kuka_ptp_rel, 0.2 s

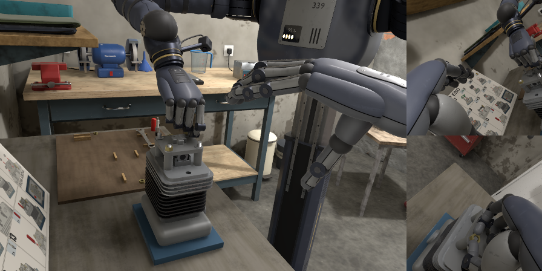R joints 90 42 -104 111 89 -40 -6, 468 -53 1056, -1 0 -100, 30 95 -1, 1, tips 19 36 105, 18 60 107, 7 45 63, -10 42 56, -22 41 52. L joints 52 36 -26 64 120 -87 -73, 593 197 1167, 3 -65 -76, -3 76 -65, 96, tips 15 12 123, 21 -106 124, 4 -107 125, -13 -107 121, -28 -103 103. Torso joints 830. Base. Camera 895 335 1286, -72 -58 -36, -65 76 7

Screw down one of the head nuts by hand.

R: PTP_REL {A1 -6.38, A2 1.09, A3 6.27, A4 4.71, A5 -19.48, A6 -6.34, A7 24.88}
R: GRIP(0.1)
R: SET_thumb({thumb_x 0.2, thumb_y -1.4, thumb_z 0.6})
R: SET_index({index_x -0.1, index_y 1.8, index_z 1.1})
R: SET_little({little_x -0.5, little_y 1.3, little_z -1.2})
L: PTP_REL {A1 -0.52, A2 -0.26, A3 0.39, A4 -0.27, A5 -0.38, A6 -0.17, A7 -0.52}
SET_torso({t1 5.0})
